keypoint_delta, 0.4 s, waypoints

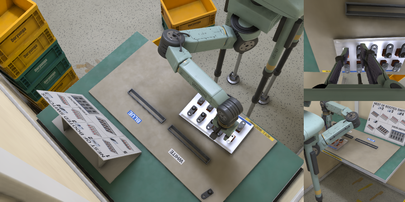R 191 1287 461, 1 100 0, -72 0 69, 31. Base. Camera 1376, -7 90 44, 100 8 0

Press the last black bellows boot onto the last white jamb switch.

R459500344493501495505500505 B500500500
